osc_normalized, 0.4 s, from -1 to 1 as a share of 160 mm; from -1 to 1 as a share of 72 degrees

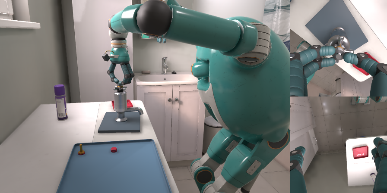R 274 -343 329, 0 0 -100, 0 100 0, 126, tips 0 -75 146, 12 74 147, -12 74 147. L 491 24 167, 0 -1 -100, 70 -71 1, 13, tips 0 17 129, 12 -14 130, -12 -13 131. Base. Camera 469 931 374, -8 -96 -28, -100 9 0

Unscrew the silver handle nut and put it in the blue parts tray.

[0.000, 0.000, 0.000, 0.000, 0.000, 0.000, -1.00, 0.000, 0.000, 0.000, 0.000, 0.000, 0.000, 0.000, 0.000, 0.000, -0.003, 0.003, 0.016, -0.002, -0.002, 0.672, 1.00, 0.000, 0.000, 0.000, 0.000, 0.000, 0.000, 0.000, 0.000, 0.000, 0.000, 0.000, 0.000]
